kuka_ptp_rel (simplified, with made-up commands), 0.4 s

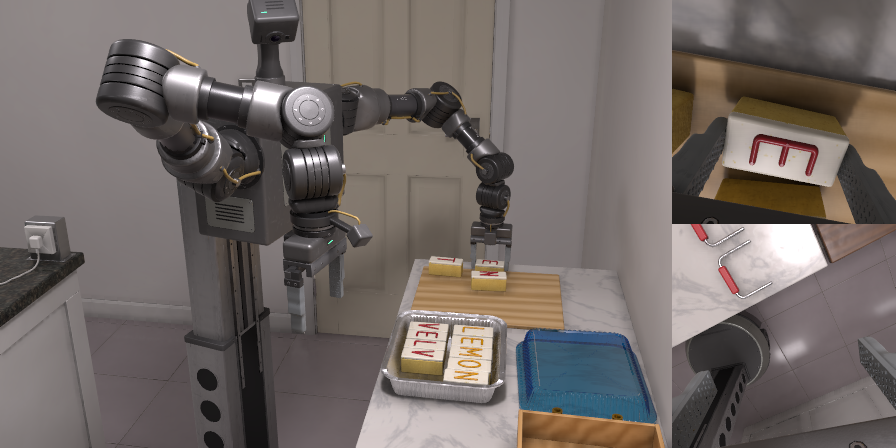R joints -20 128 20 114 -69 29 133, 412 -481 419, 0 0 -100, 0 -100 0, 110. L joints 79 71 -122 87 -48 -1 28, 383 581 49, 0 0 -100, 98 19 0, 81. Torso joints 911. Base. Camera 910 -1368 932, -43 83 -35, 89 45 -3

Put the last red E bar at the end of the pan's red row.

R: PTP_REL {A1 0.17, A2 -0.15, A3 -0.11, A4 0.07, A5 -0.07, A6 -0.05, A7 -0.09}
L: PTP_REL {A1 2.73, A2 1.85, A3 0.92, A4 2.55, A5 -3.49, A6 -0.63, A7 0.18}
L: GRIP(80.0)
